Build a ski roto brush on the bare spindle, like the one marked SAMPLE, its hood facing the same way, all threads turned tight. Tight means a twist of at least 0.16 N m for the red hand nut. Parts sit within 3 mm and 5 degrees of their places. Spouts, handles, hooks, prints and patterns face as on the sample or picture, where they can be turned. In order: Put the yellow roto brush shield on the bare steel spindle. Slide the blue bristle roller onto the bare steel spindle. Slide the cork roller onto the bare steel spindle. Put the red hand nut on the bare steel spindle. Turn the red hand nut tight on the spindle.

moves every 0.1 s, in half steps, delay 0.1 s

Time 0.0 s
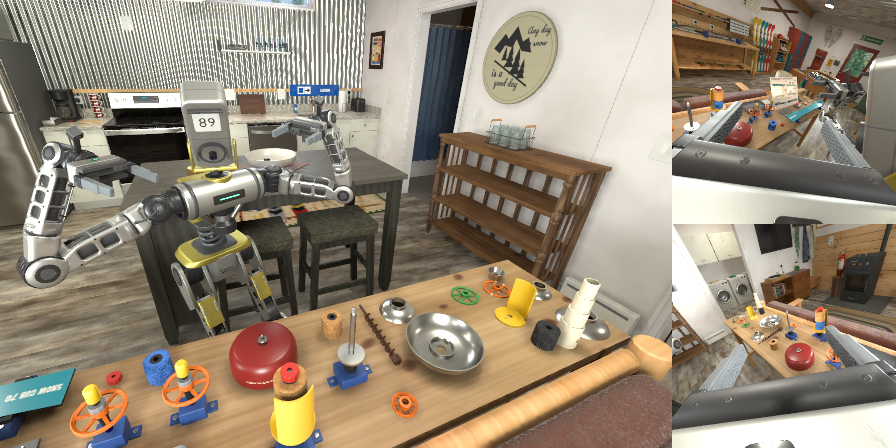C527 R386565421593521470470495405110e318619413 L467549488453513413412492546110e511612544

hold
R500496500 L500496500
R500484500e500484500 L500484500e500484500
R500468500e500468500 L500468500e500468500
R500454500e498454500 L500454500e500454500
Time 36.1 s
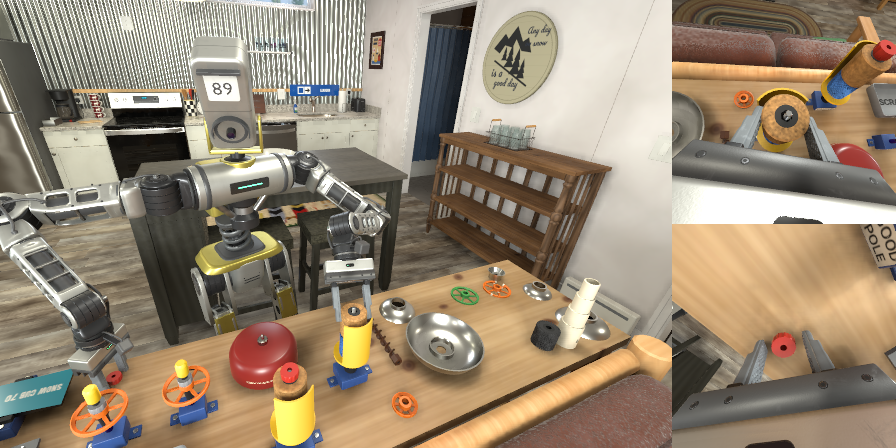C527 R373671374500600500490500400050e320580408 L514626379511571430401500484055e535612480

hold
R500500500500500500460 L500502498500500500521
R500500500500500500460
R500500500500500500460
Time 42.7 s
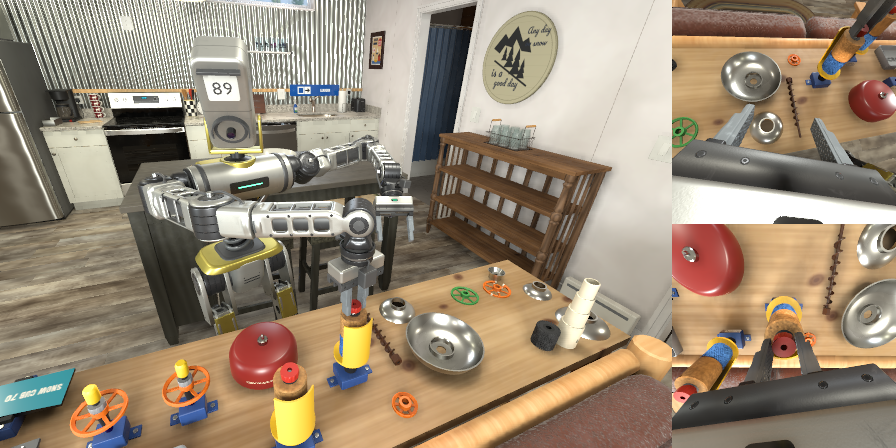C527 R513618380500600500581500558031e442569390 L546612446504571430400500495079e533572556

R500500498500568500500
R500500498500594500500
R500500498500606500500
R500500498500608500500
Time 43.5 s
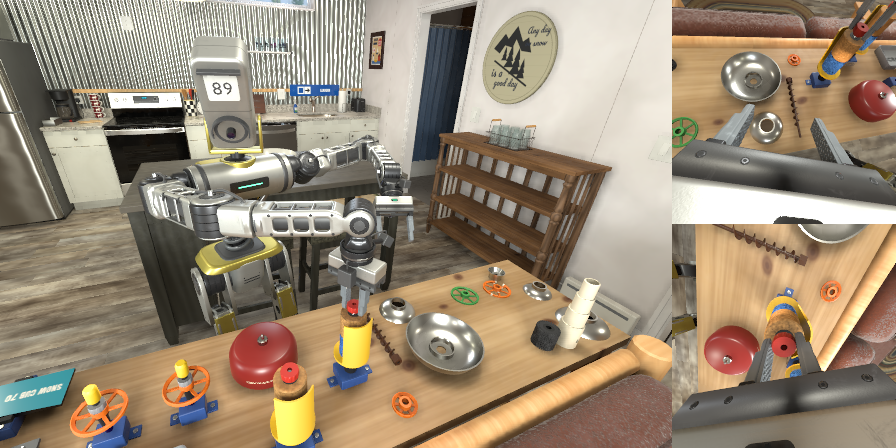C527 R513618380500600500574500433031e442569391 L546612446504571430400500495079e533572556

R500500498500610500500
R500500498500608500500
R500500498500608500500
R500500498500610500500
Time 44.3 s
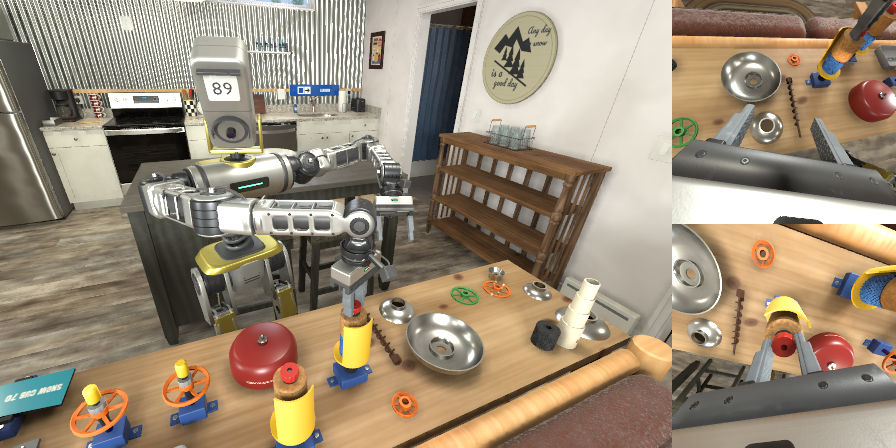C527 R513618380500600500423500436031e442567391 L546612446504571430400500495079e533572556

R500500498498610500500
R500500498498610500500
R500500498500608500500
R500500498500608500500
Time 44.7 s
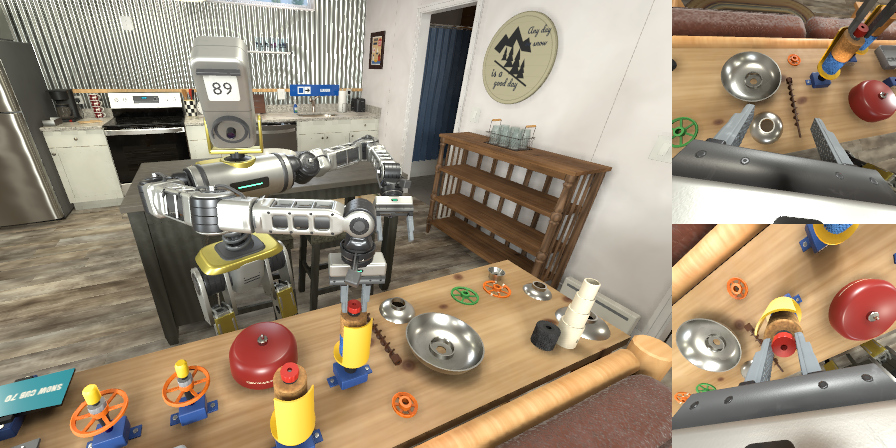C527 R513618380500600500400500502031e442567391 L546612446504571430400500495079e533572556

R500500498500610500500
R500500498500610500500
R500500498500610500500
R500500498500602500500
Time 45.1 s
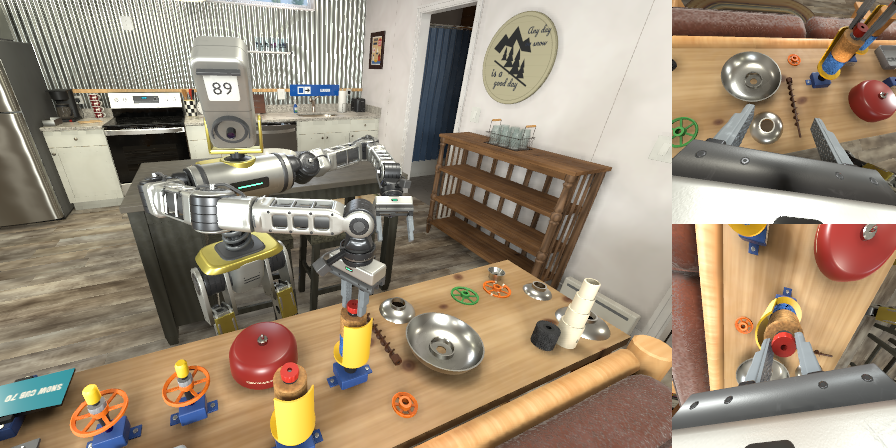C527 R513619380500600500432500574031e442566391 L546612446504571430400500495079e533572556

R500500498500564500500
R500500498500524500500
hold
hold
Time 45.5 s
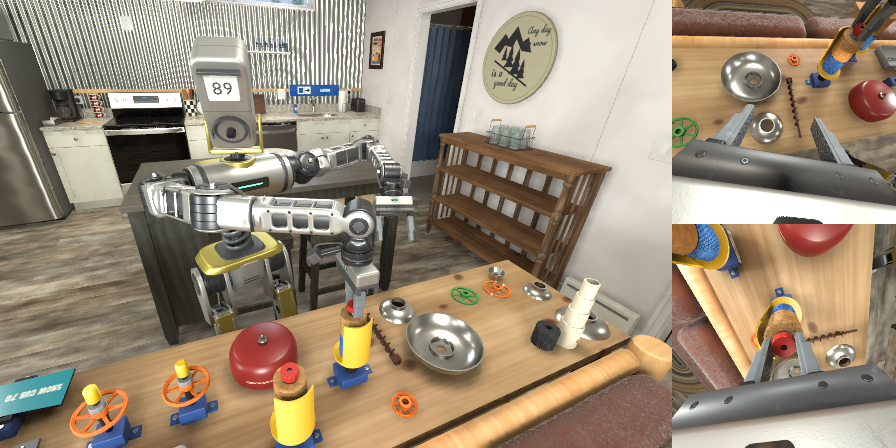C527 R513619380500600500465500594031e442566391 L546612446504571430400500495079e533572556

R500500498500496500510
R500500498500486500507
R500500498500450500500
R500502502500410500500
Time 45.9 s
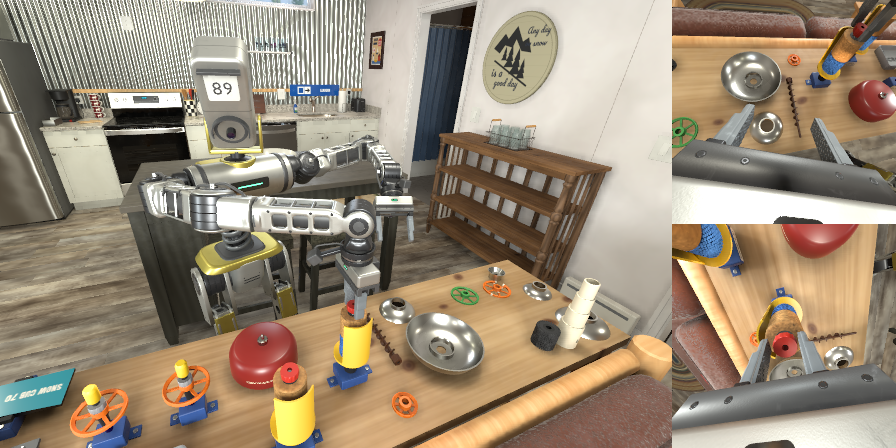C527 R513619380500600500458500591038e442566391 L546613446504571430400500495079e533572556

R500500502500392500500
R500500500500388500500
R502500500500388500500
R500500502500388500500
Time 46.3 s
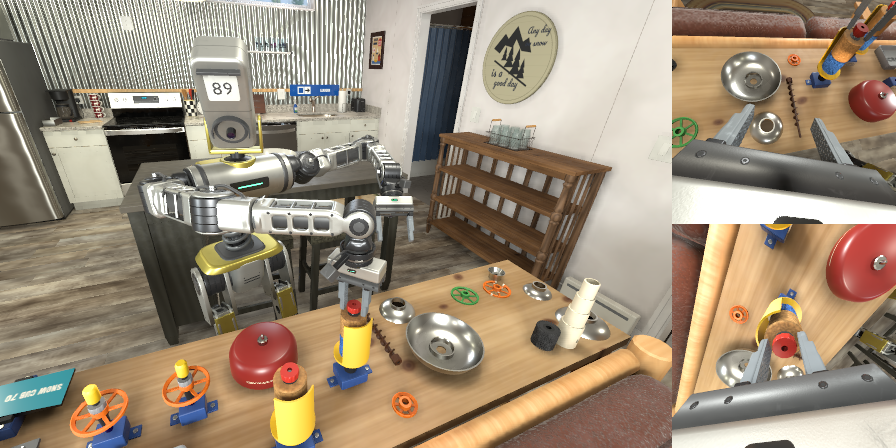C527 R513619380500600500406500534038e442567391 L546613446504571430400500495079e533572556

R500500502500388500500
R500500500500388500500
R500500500500390500500
R500500500500390500500
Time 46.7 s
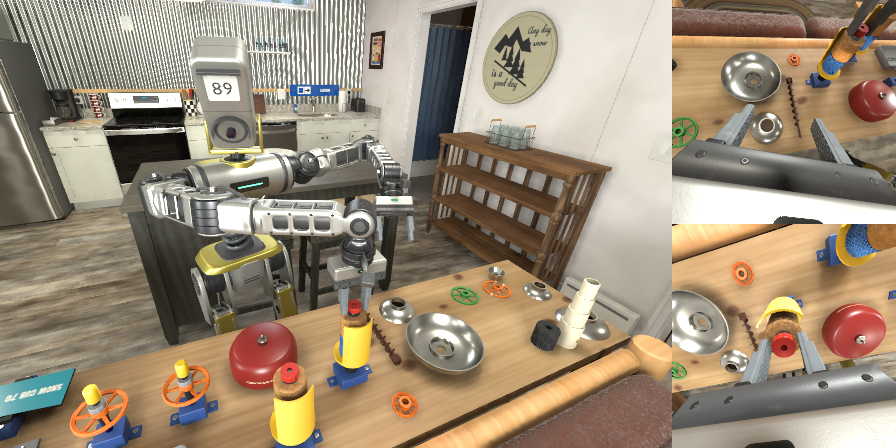C527 R513619380500600500411500454038e442567391 L546613446504571430400500495079e533572556

R500500500500388500500
R500500500500388498500
R500500500500388498500
R500500498500388500500
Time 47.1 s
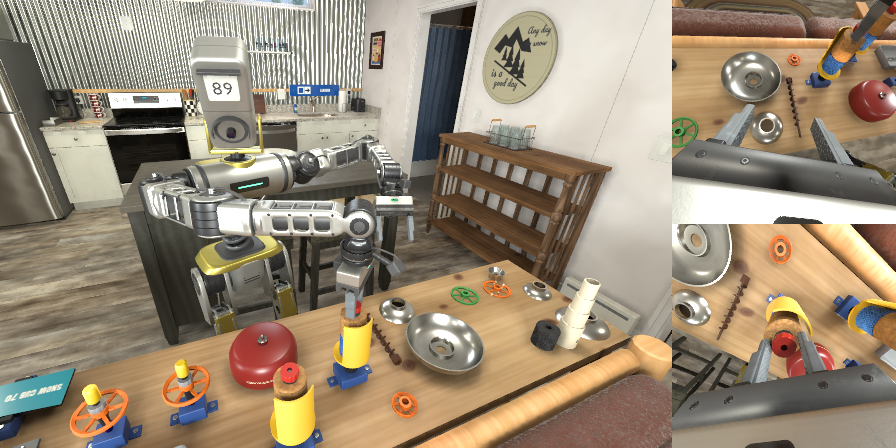C527 R513619380500600500473500404038e442568391 L546613446504571430400500495079e533572556

R500500498500388500500
R500500500500388500500
R500500500500388500500
R500500500500390500500
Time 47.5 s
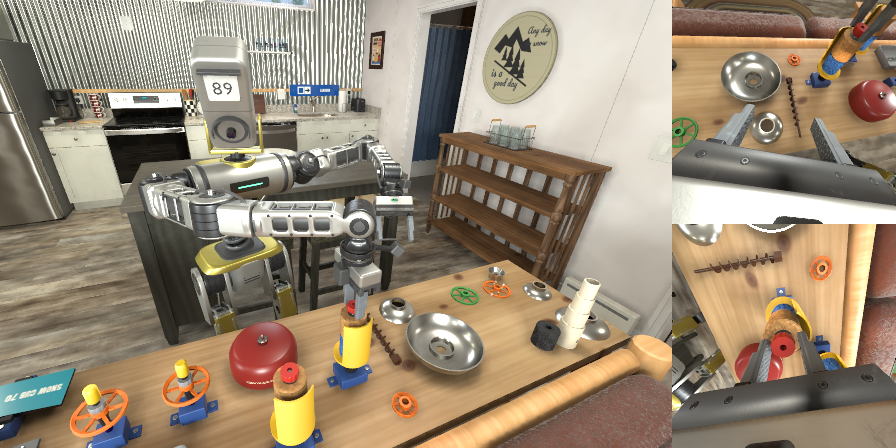C527 R513619380500600500553500415038e442569390 L546613446504571430400500495079e533572556

R500500500500390500500
R500500500500388500500
R500500500500388500500
R500500502500388500500
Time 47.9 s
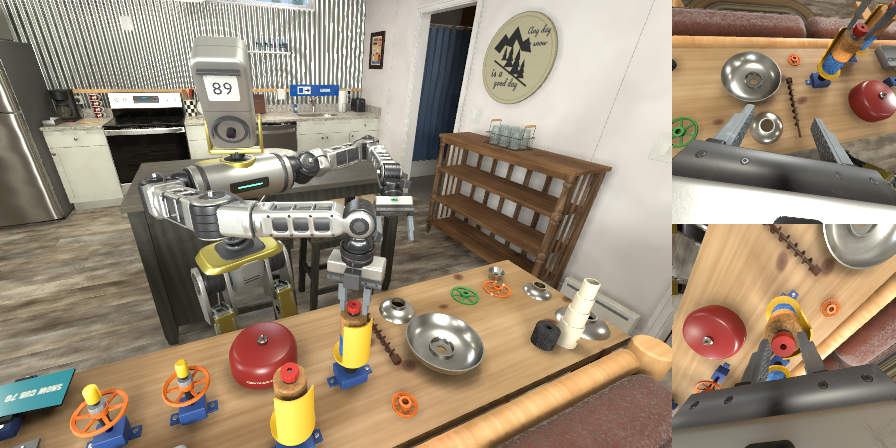C527 R513619380500600500598500481038e442569390 L546613446504571430400500495079e533572556

R500500502500388500500
R500500500500388500500
R500500498500388500500
R500500500500396500462
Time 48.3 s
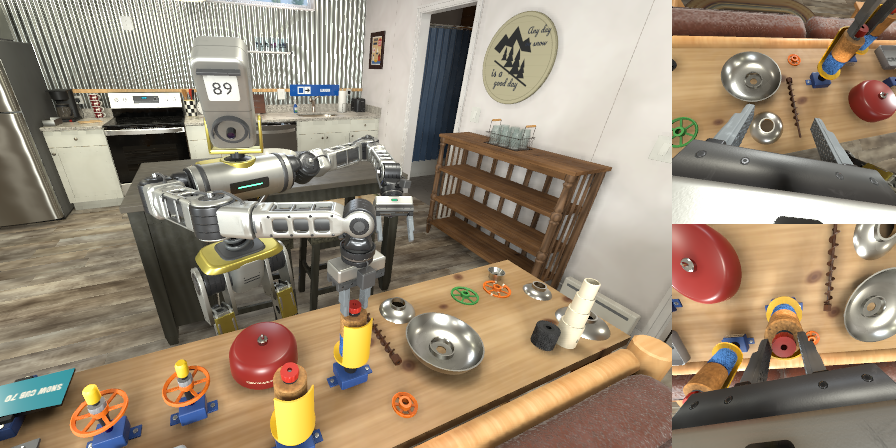C527 R513619380500600500574500568038e442570390 L546613446504571430400500495079e533572556

R500500500500432500500
R500500500500478500500
R500502500500536500500 L500500500
R500502500500580500500
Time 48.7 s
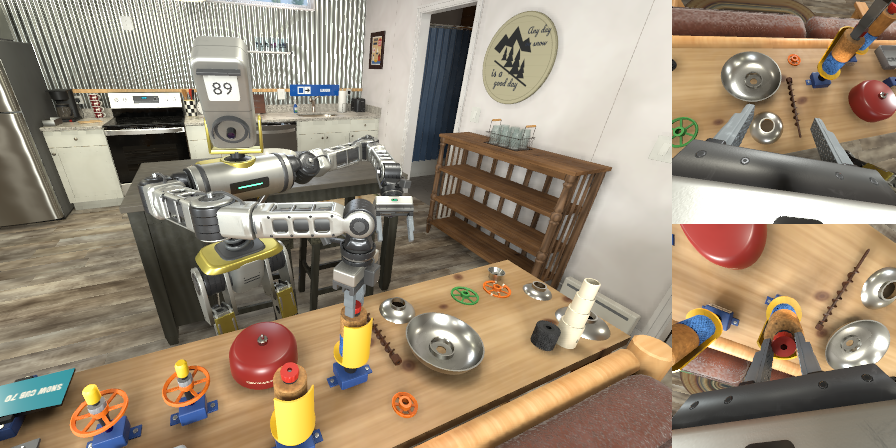C527 R513619380500600500554500584031e442570390 L546613446504571430400500495079e533572556

R500502500500600500500
R500502500500606500500
R500502500500606500500
R500502500500604500500
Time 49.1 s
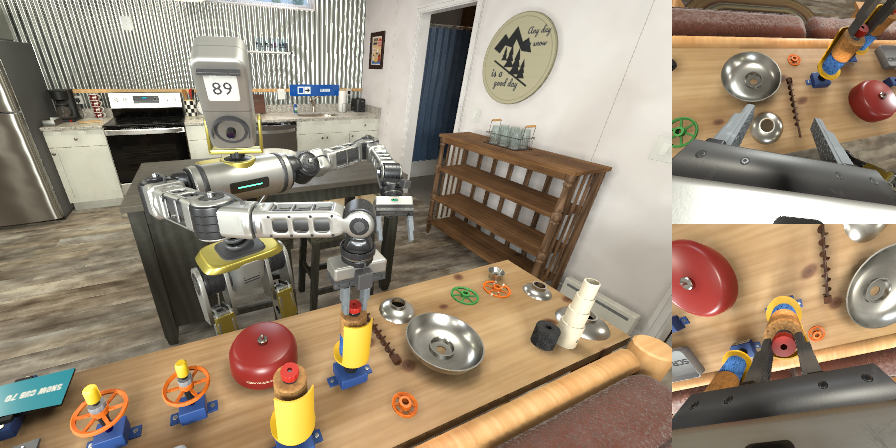C527 R513619380500600500596500526031e442569390 L546613446504571430400500495079e533572556

R500502500500604500500
R500502500500606500500
R500502500500606500500
R502502500500606500500
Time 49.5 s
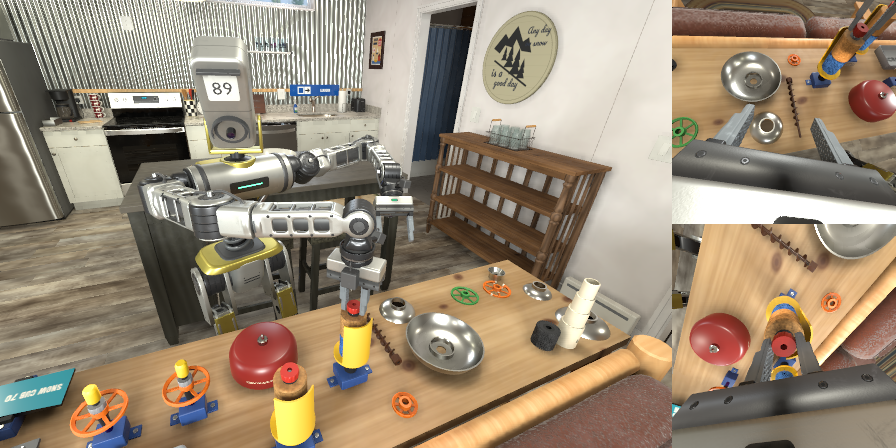C527 R513619380500600500587500451031e442569390 L546613446504571430400500495079e533572556

R502502500500606500500
R502502500500604500500
R502502500500604500500
R502502500500606500500
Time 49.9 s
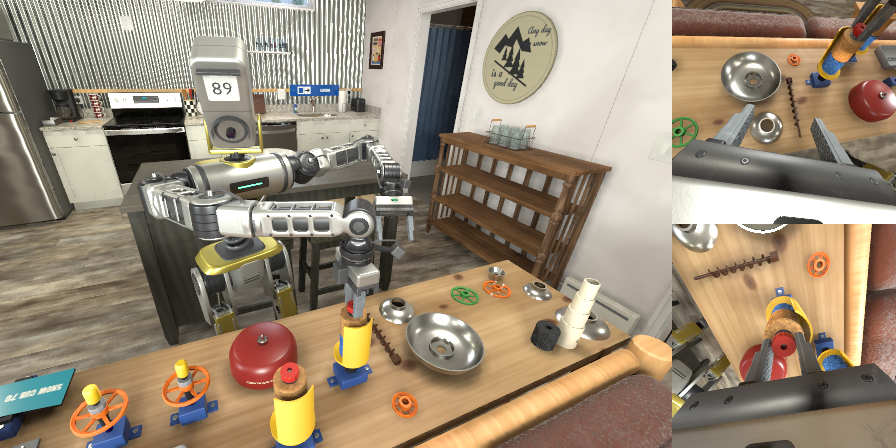C527 R513619380500600500529500404031e442569390 L546612446504571430400500495079e533572556

R502502498500606500500
R502502498500604500500
R502502498500604500500
R502502498500606500500e500488504
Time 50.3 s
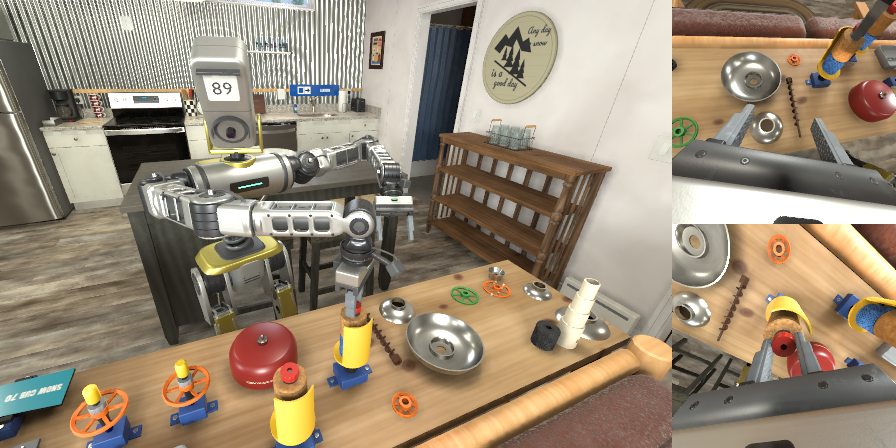C527 R513619380500600500453500412031e442569391 L546612446504571430400500495079e533572556

R502502498500606500500
R502502498500606500500
R502502498500606500500
R500502498500606500500
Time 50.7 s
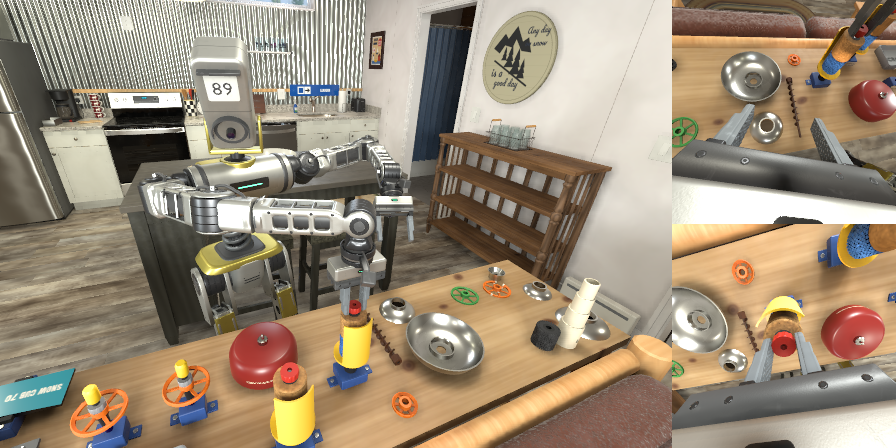C527 R513619380500600500405500470031e442567391 L546612446504571430400500495079e533572556

R500502498498604500500
R500502498500604500500
R500502498500606500500
R500502498500606500500
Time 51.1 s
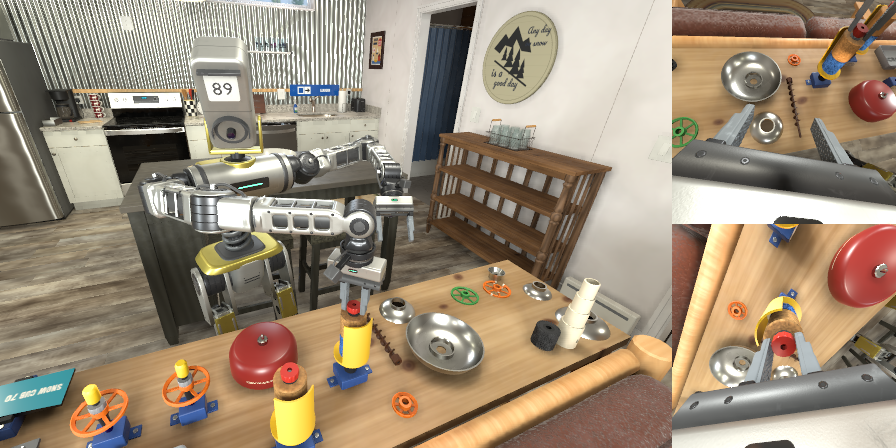C527 R513619380500600500416500554031e442566391 L546613446504571430400500494079e533572556

R500502498500606500500
R500502498500598500500
R500502498500562500500
hold
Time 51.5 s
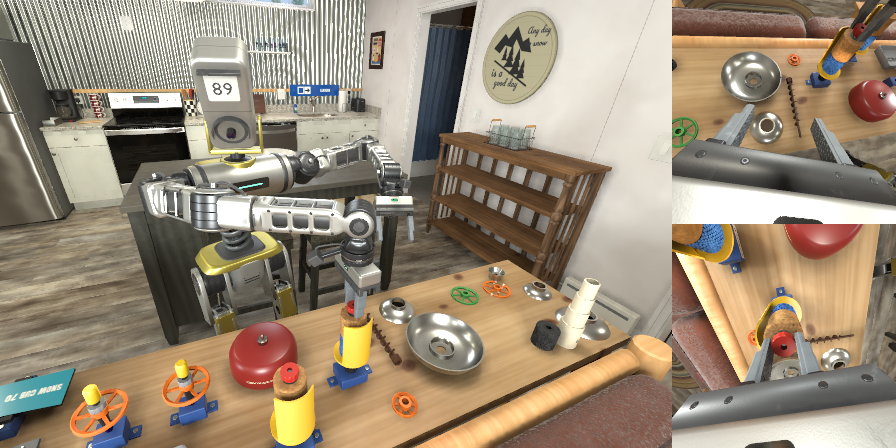C527 R513619380500600500463500593031e442565391 L546613446504571430400500495079e533572556

hold
hold
R498500498500498500510
R498500498500488500507
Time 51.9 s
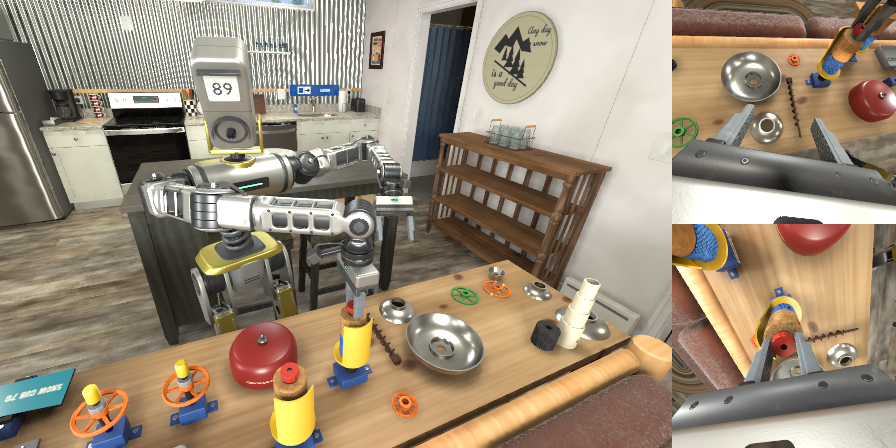C527 R513619380500600500467500594042e442565391 L546613446504571430400500495079e533572556

R500500500500450500500
R502500502500410500500
R502500502500392500500
R500500500500388500500
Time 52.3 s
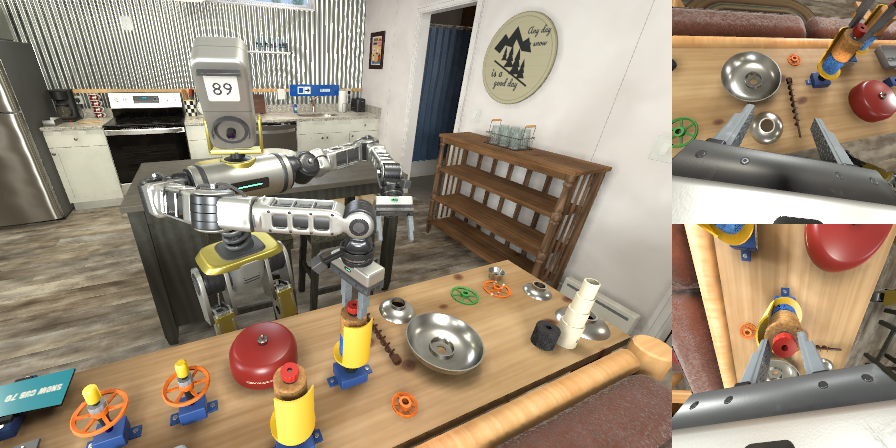C527 R513619380500600500429500570038e442566391 L546613446504571430400500495079e533572556

R500500500500388500500
R500500500500388500500
R500500500500388500500
R500500500500388500500
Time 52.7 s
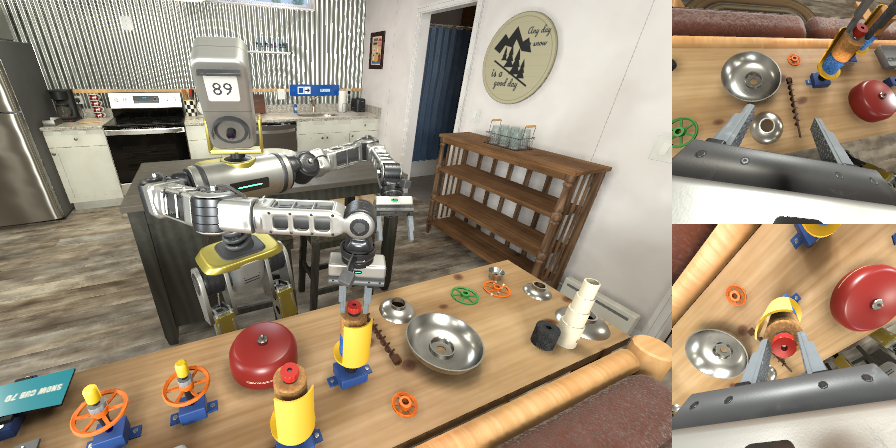C527 R513619380500600500400500495038e442567391 L546613446504571430400500495079e533572556

R500500500500388500500
R500500500500388498500
R500500500500388498500
R500500500500388500500
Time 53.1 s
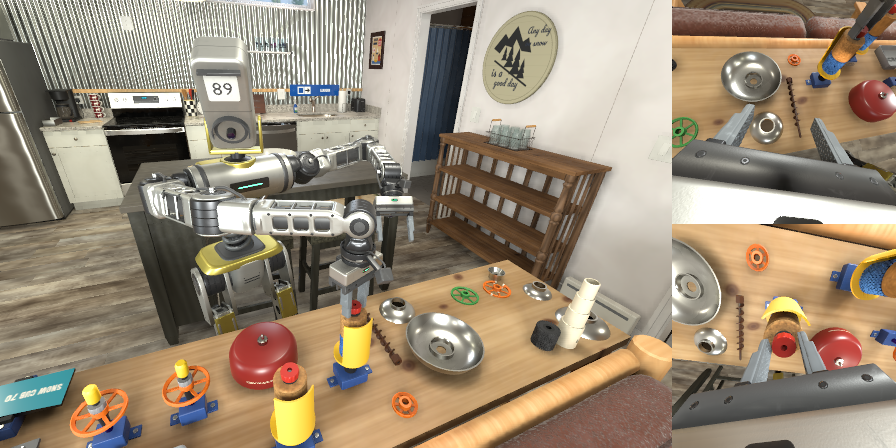C527 R513619380500600500436500423038e442567391 L546613446504571430400500495079e533572556

R500502500500388500500
R502500500500388500500
R500500500500388500500
R500500500500388500500
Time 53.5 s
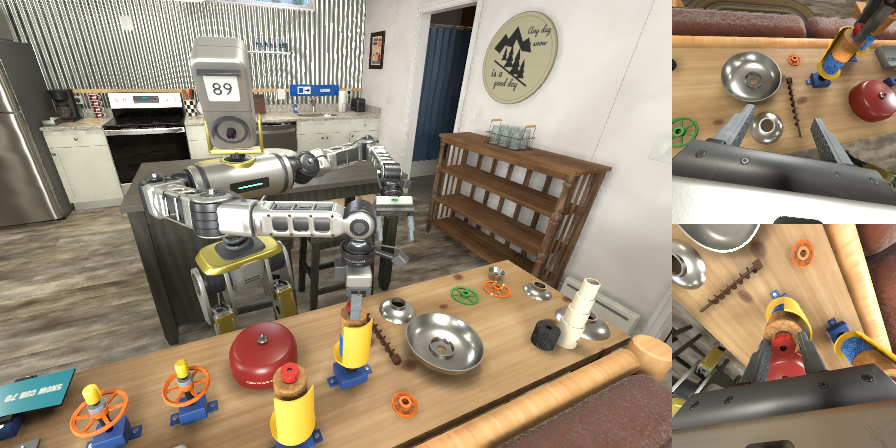C527 R513619380500600500513500401038e442568391 L546613446504571430400500495079e533572556

R500500500500390500500
R500500500500390500500
R500500500500388500500
R500500500500388500500
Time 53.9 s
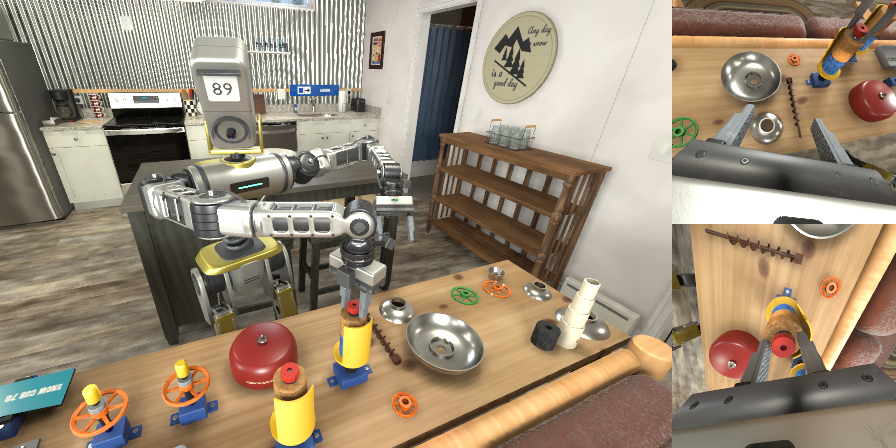C527 R513619380500600500587500451038e442569391 L546613446504571430400500495079e533572556

R500500500500388500500
R500500500500388500500
R500500500500388500500
R500500500500388500500
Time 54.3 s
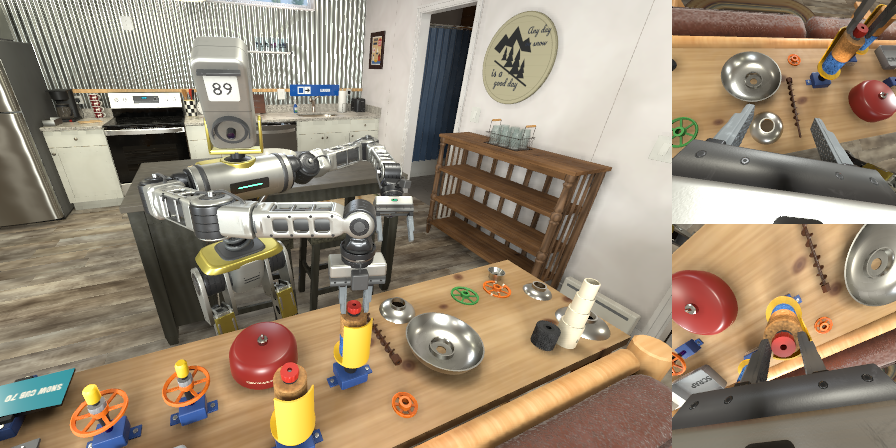C527 R513619380500600500598500521038e442569390 L546613446504571430400500495079e533572556

R500500500500388500500
R500500500500396500462
R500500500500432500500
R500500500500478500500
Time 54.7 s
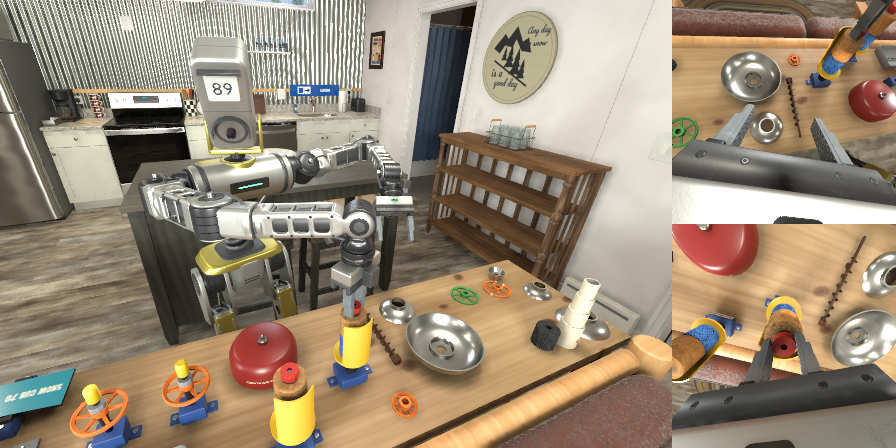C527 R513619380500600500555500583031e442570390 L546613446504571430400500495079e533572556

R500500500500534500500
R500500500500580500500
R500500500500602500500
R500500500500604500500
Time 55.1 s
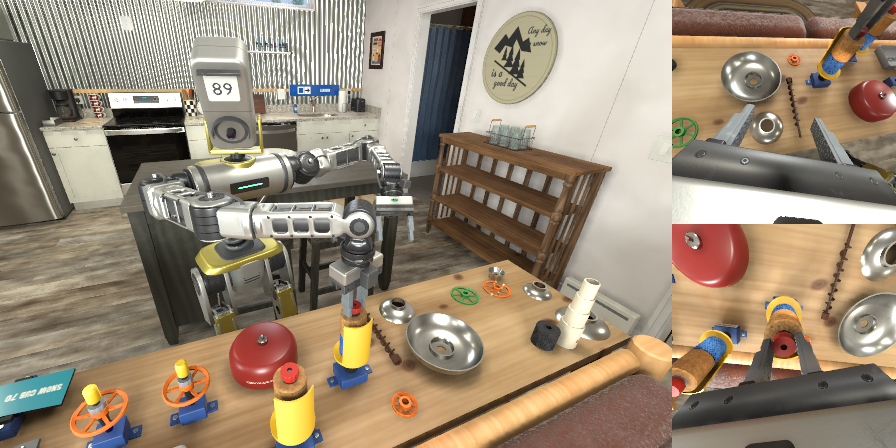C527 R513619380500600500580500561031e442570390 L546613446504571430400500495079e533572556

R500500500500604500500
R500500500500606500500
R500500500500606500500
R500500500500606500500
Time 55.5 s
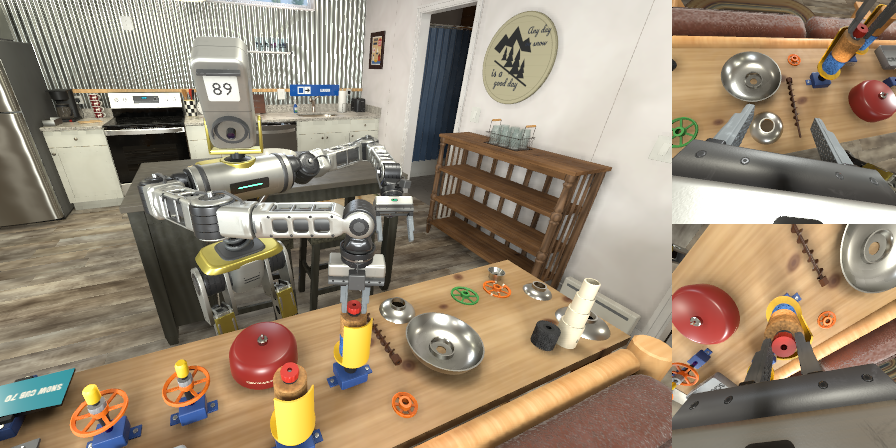C527 R513619380500600500599500487031e442569390 L546613446504571430400500495079e533572556

R500500500500604500500
R502500500500604500500
R502500500500606500500
R502500500500606500500
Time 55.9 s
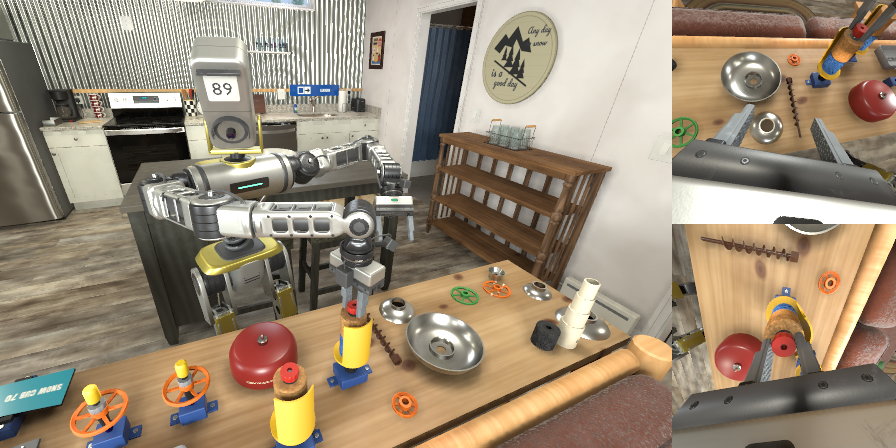C527 R513619380500600500562500422031e442569390 L546612446504571430400500495079e533572556

R502500500500606500500
R502500498500604500500
R502500498500604500500
R502500498500606500500
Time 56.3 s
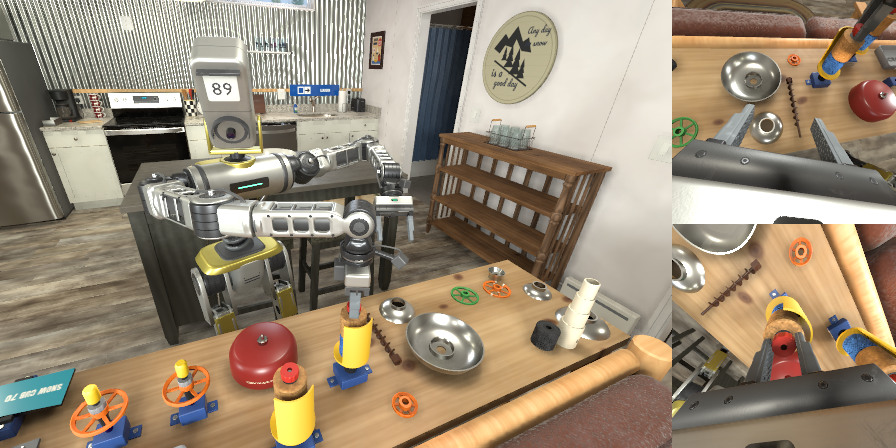C527 R513619380500600500490500401031e442569391 L546612446504571430400500495079e533572556

R502500498500606500500
R502500498500606500500
R502500498498606500500
R502500498498604500500
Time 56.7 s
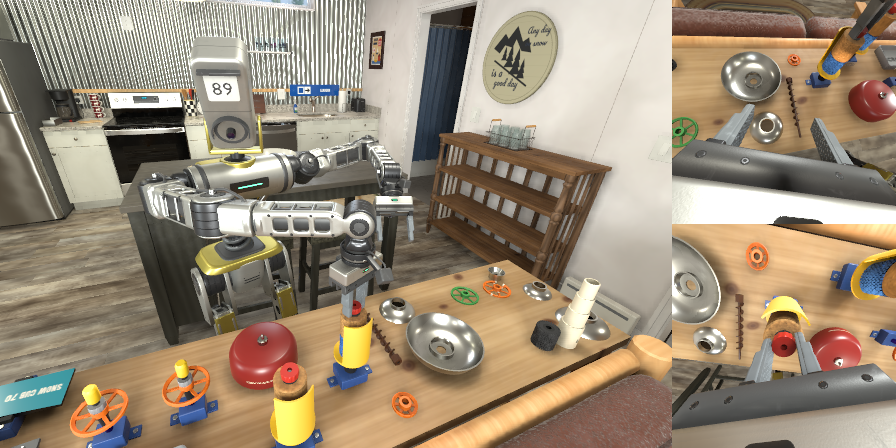C527 R513619380500600500422500437031e442568391 L546612446504571430400500495079e533572556

R502500498500604500500
R500500498500606500500
R500500498498606500500e500492500
R500500498498606500500
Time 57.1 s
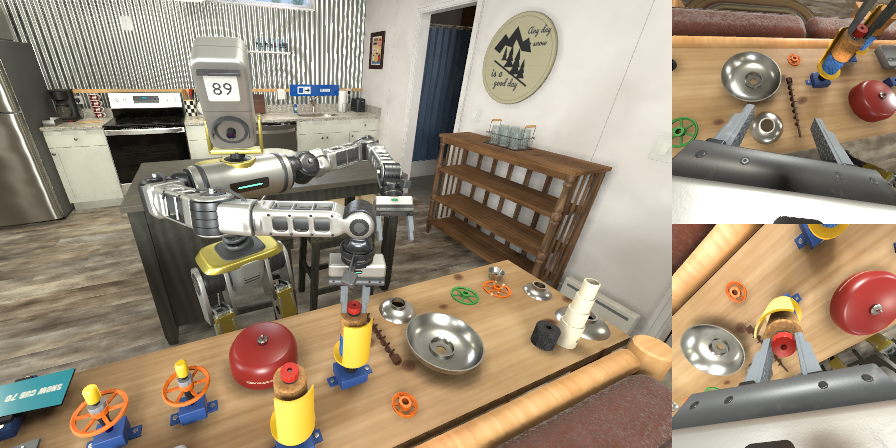C527 R513619380500600500400500509031e442568391 L546613446504571430400500495079e533572556

R500500498500606500500
R500500498500604500500
R500500498500604500500
R500500498500598500500
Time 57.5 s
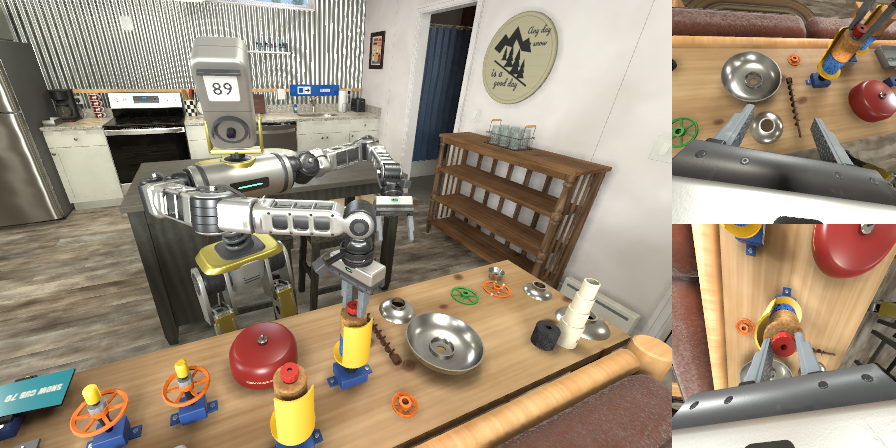C527 R513619380500600500435500576031e442567391 L546613446504571430400500495079e533572556

R500500498500562500500
R500500498500524500500
hold
hold
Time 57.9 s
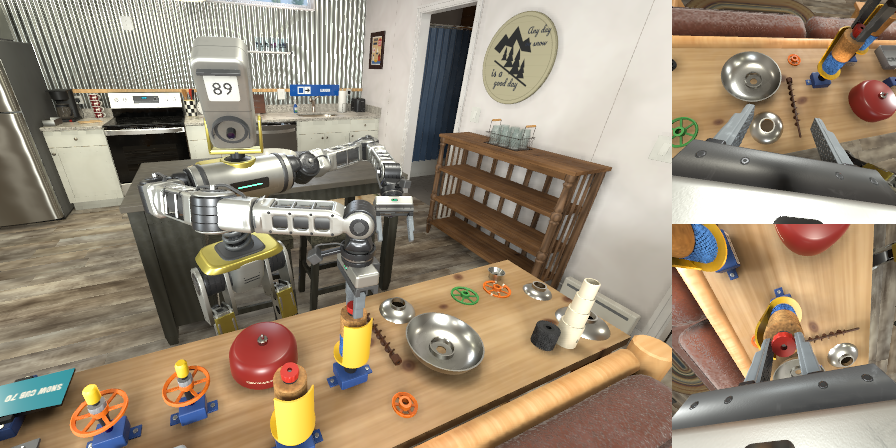C527 R513619380500600500468500595031e442566391 L546613446504571430400500495079e533572556

R500500498500496500510
R500500498500486500507
R500500498500452500500
R500502502500416500500
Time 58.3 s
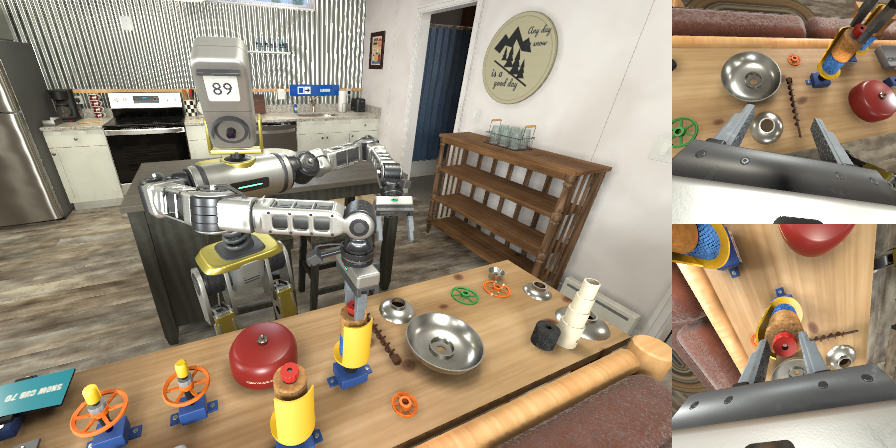C527 R513619380500600500454500589038e442567391 L546613445504571430400500495079e533572555

R500500502500398500500
R500500500500396500500
R500500500500396500500
R500502500500396500500
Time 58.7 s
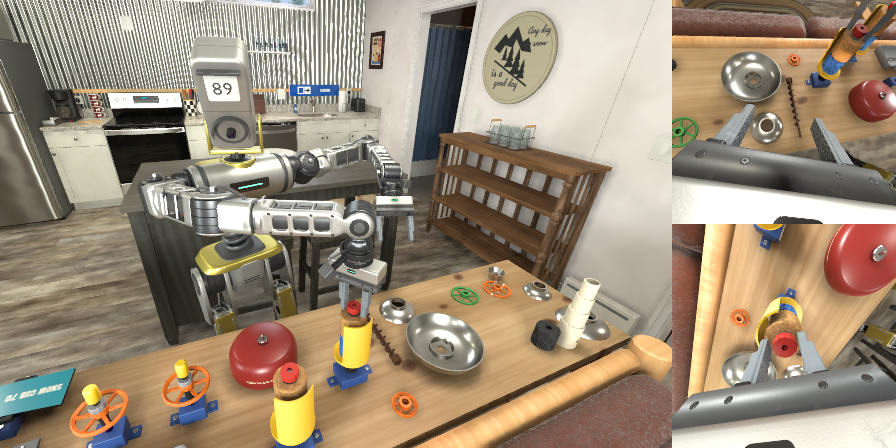C527 R513619380500600500409500542038e442567391 L546613446504571430400500495079e533572556

R500500500500396500500
R500500500500396500500
R500500500500396500500
R500500500500396500500
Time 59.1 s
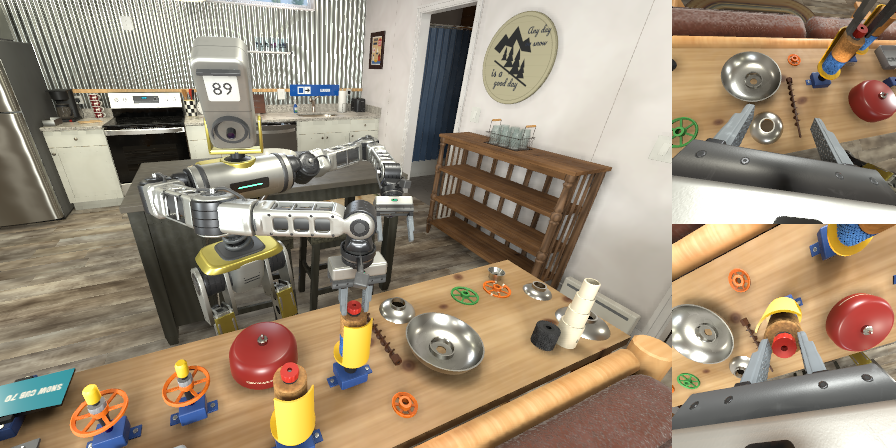C527 R513619380500600500406500467038e442568391 L546613446504571430400500495079e533572556

R500500500500396500500
R500500500500396500500
R500500500500396498500
R500500500500396498500
